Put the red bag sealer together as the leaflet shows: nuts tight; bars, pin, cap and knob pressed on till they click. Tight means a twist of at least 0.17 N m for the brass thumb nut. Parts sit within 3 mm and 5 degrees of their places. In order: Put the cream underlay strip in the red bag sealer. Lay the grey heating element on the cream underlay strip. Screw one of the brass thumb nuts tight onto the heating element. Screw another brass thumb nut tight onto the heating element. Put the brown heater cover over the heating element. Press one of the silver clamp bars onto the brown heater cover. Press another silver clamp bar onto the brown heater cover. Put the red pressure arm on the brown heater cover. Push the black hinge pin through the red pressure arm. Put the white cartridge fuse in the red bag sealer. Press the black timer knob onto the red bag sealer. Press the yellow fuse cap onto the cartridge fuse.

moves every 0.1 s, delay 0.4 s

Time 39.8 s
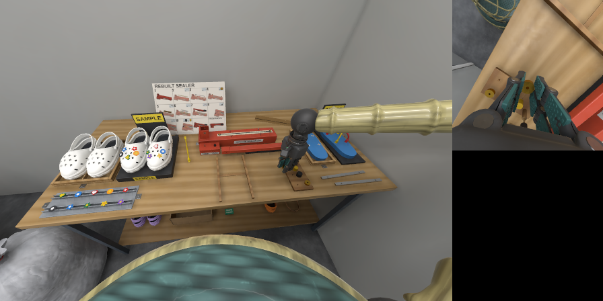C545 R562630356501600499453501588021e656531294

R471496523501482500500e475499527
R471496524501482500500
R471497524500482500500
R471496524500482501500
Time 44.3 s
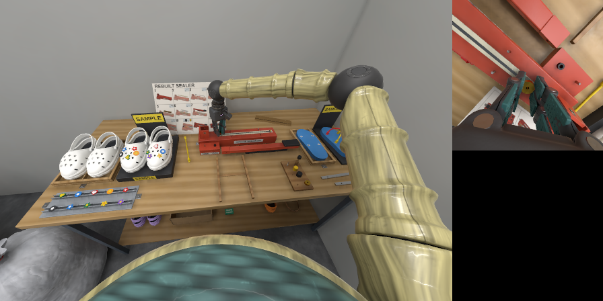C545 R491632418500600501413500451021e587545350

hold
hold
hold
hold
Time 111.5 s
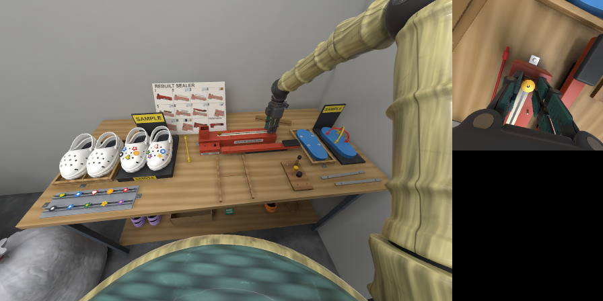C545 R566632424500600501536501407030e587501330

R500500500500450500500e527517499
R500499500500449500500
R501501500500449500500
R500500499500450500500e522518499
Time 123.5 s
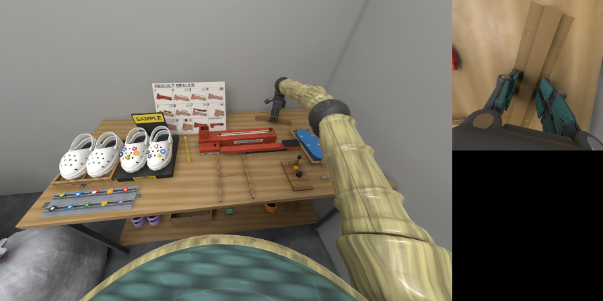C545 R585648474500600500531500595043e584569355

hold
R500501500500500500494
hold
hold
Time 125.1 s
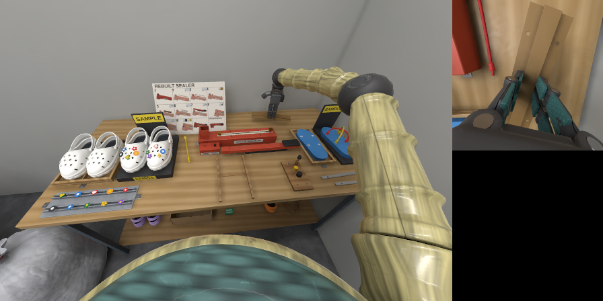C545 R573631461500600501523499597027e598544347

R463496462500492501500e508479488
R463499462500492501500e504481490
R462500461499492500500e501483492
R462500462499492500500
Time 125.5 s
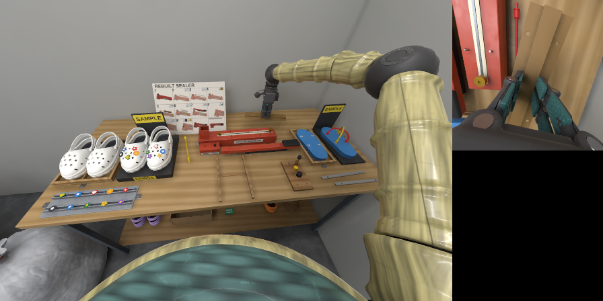C545 R558624446501600501512499599027e602529340

R465501464499492500500
R469502467499493500500
R475504475499495501500
R482507482499496501500e498499500
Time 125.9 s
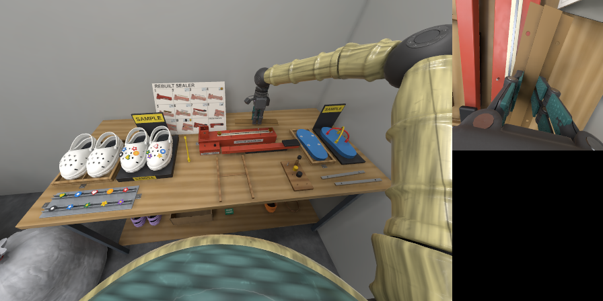C545 R541624430501600501500499600027e603521336

R489508490e499503502
R495508495500499500500e499503502
R498505499e500503502
R500503500
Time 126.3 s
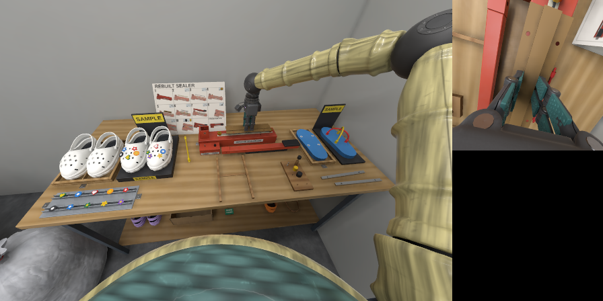C545 R531625419500600500492500600027e601517335

R500502500
hold
hold
hold
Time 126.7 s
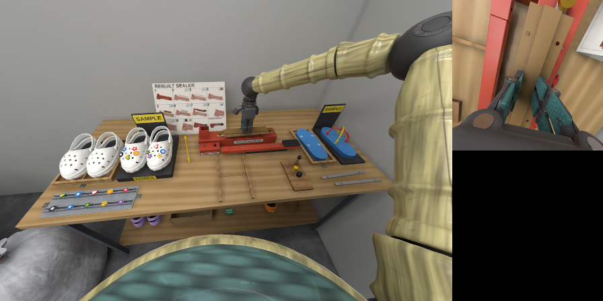C545 R529628417500600500490500600027e601518335

R500499500
hold
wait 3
R500500501
R500501503
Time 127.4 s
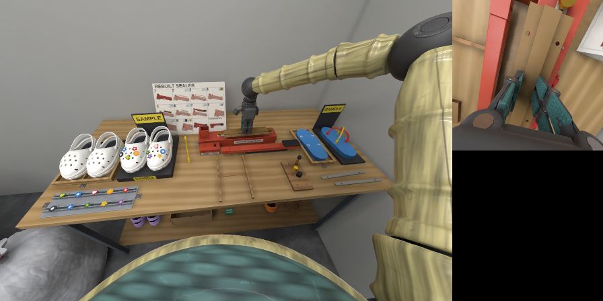C545 R529629417500600500490500600027e601518335

R499502504
R499502504
R500501504
R500501504
R500502505
R500503504
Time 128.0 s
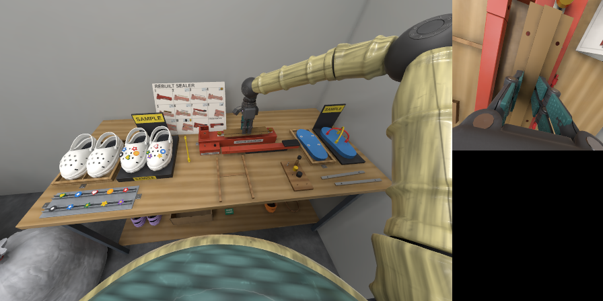C545 R529629419500600500490500600027e600519336

R500503503
R500503501
R500504500
R499505500
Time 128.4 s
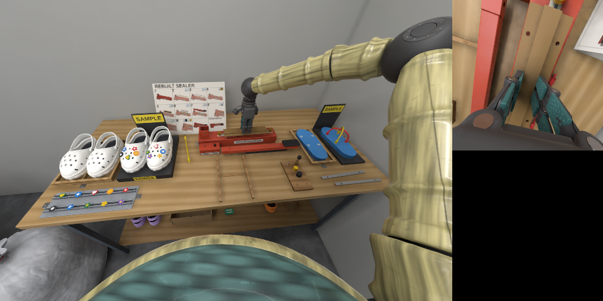C545 R529630421500600500490500600027e599521337

R499505500
R500506500
R500505500
R500503500
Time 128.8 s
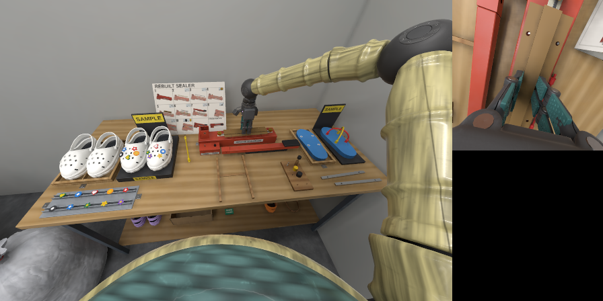C545 R529632421500600500491500600027e599522338

hold
hold
R500500500500500500510
R500500500500500500509
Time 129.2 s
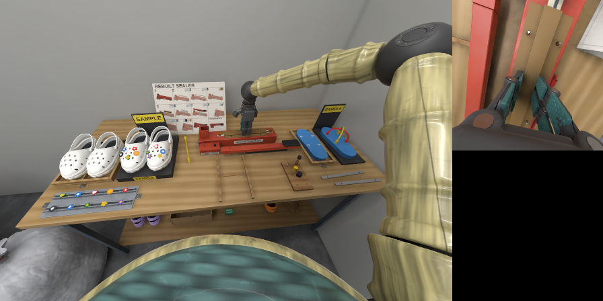C545 R529634421500600500491500600027e598522338

hold
hold
R499500499
hold
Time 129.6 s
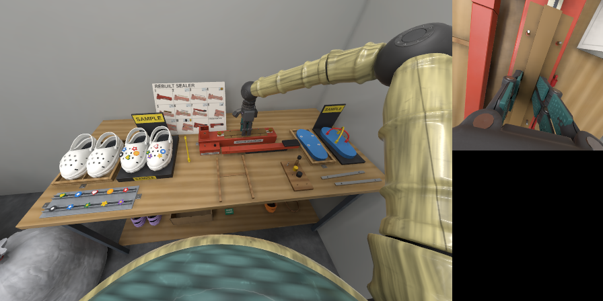C545 R529634421500600500491500600037e598522338

hold
R500497500
R500492500
R500484500
R501476500e504491494
R502466499e506487490
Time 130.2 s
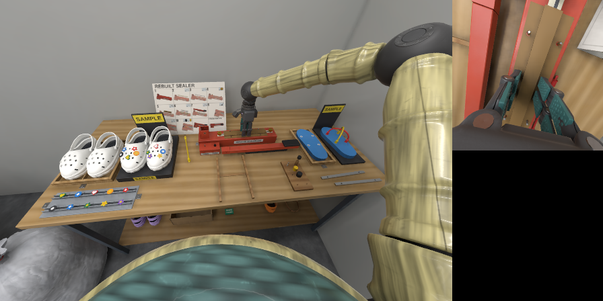C545 R529634421500600500491500600036e598522338

R503458498e505482488
R502451497e505479486
R502447497e504479485
R504446498e503479485
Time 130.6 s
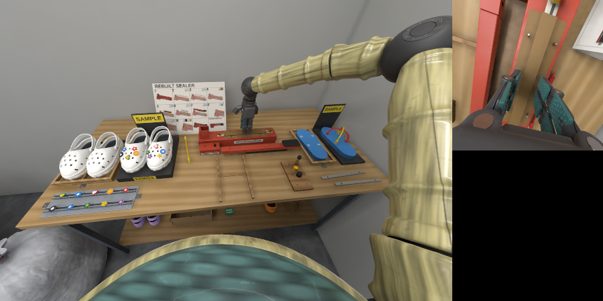C545 R529626421500600500491500600036e600518335

R504446498e503480485
R503446497e502481486
R503446497e500482486
R503446498e499482486
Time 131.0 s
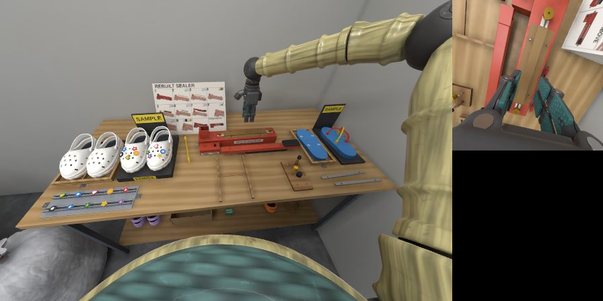C545 R530607420500600501491499600036e601510330

R504446498e498483487
R504447497e497483488
R505449496e497484488
R508456494e501487488
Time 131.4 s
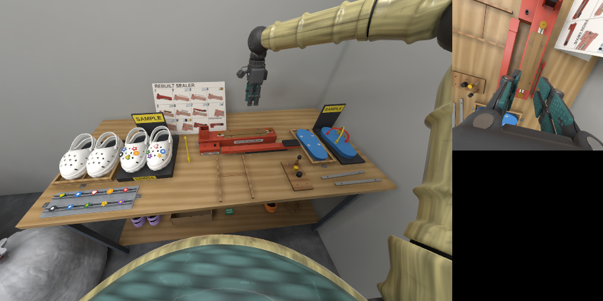C545 R532580419500600501491499600036e602500322

R512467492
R516486491
R516504491
R514524492
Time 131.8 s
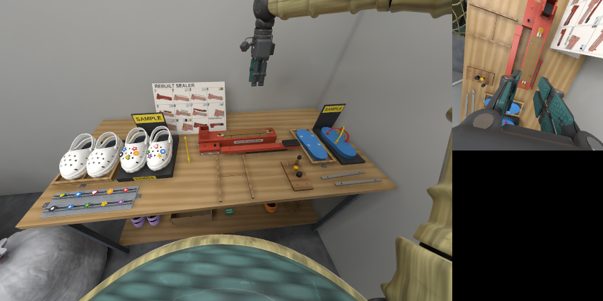C545 R534560418500600500491500600036e601494318

R511538494
R508548496e516515504
R506552497e514517507
R504554497e510517508
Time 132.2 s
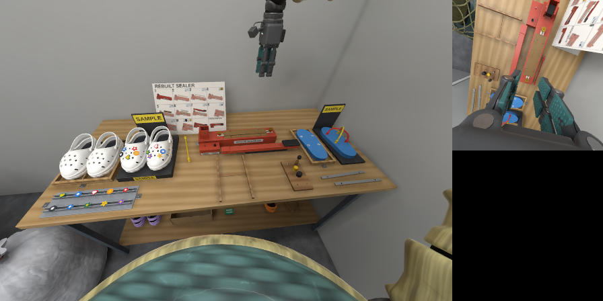C545 R541554414500600501491499600036e608492312

R503553498e508517509
R503553497e507517510
R504553498e507517510
R504552498e506518511
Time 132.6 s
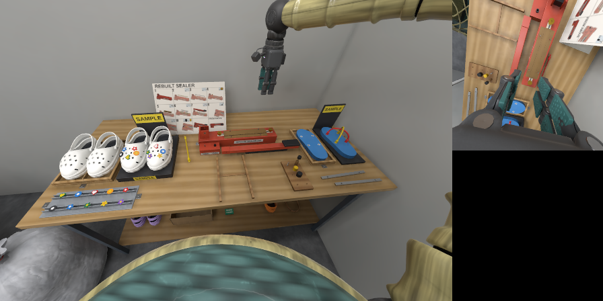C545 R544575411500600500491500600036e613499314

R504550497e504518511
R503543498e503516509
R502535498e502513508
R502523499e501509505
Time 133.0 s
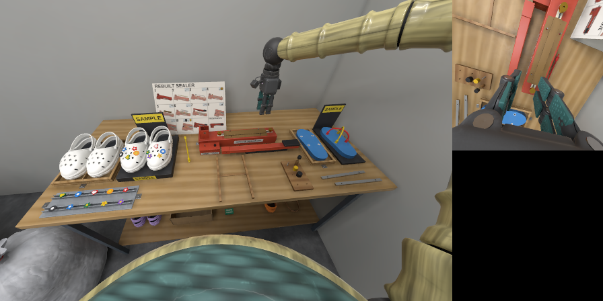C545 R546599410500600500491500600036e616507319

R501514499
R500506499
hold
hold
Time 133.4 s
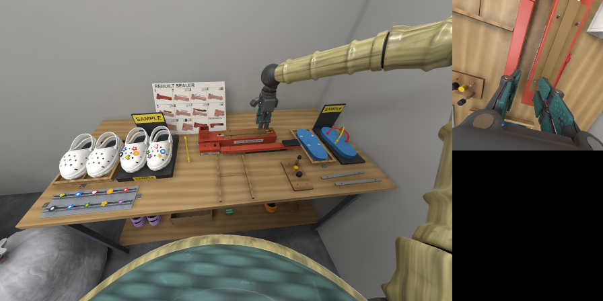C545 R547615410500600500491500600036e617512322

hold
B499500499
B493500489
B483500472
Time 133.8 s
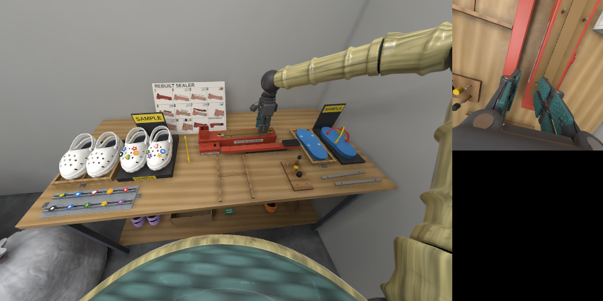C545 R548619409500600500491500600036e617513323

R502497497 B474501455
B470502447
B473501452
B481501468
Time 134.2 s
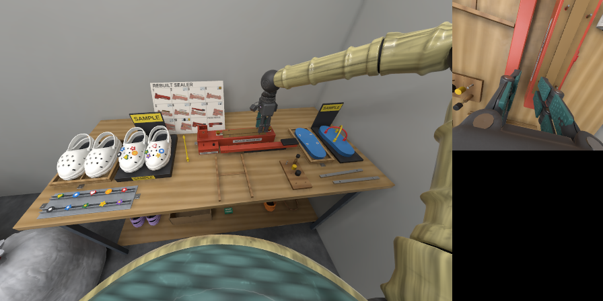C546 R548620409500600500491500600036e617513322

B491500486
R497502502
hold
hold
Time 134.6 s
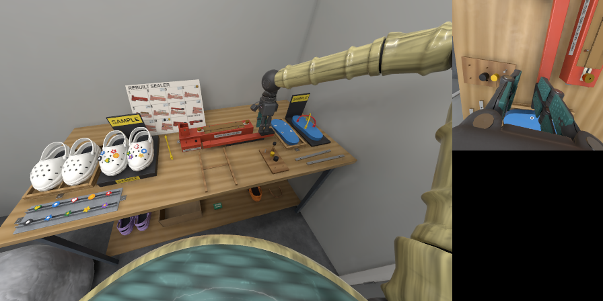C545 R548618410500600501491499600036e617513323

hold
hold
hold
R504501499
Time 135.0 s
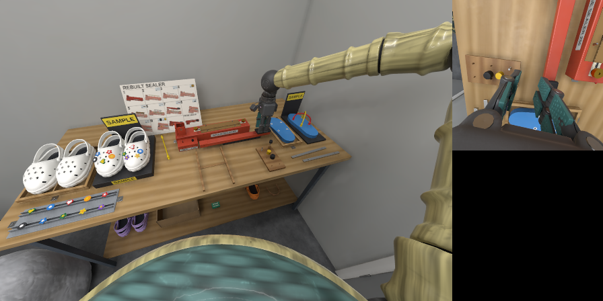C545 R548619409500600500491500600036e617513323

R510501497
R518503494500499500500
R526505492500498500500
R536507489500498500500e528506483
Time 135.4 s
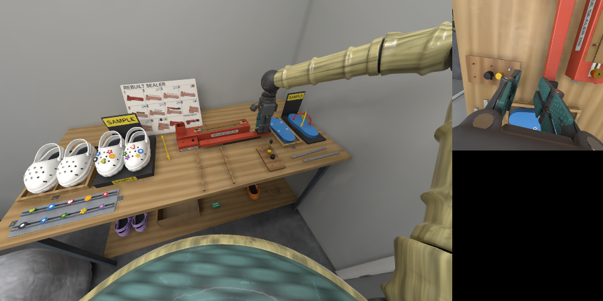C545 R548619409500600500491500600036e617513322

R543508487500498500497e532508480
R547509486500497500500e533508477
R548509485500497500500e533509475
R549509485500497500500e532509474
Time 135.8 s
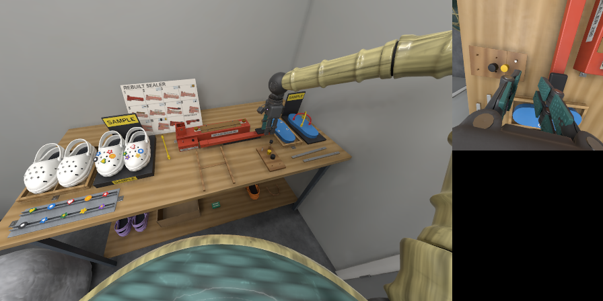C545 R560621405500600500488500599036e626514317

R548509485499497500500e531511475
R548509485499497499500e529512475
R548509486500498499497e528512473
R548509486500498499500e527513472
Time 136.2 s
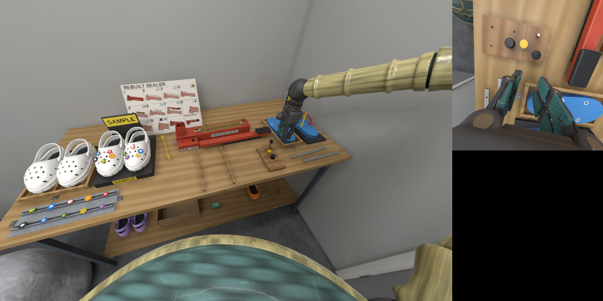C545 R581625399499600501484499599033e640518305

R548509485500497500497
R546510486500497500500
R544510487499498499500
R537511489499498499500e517513480
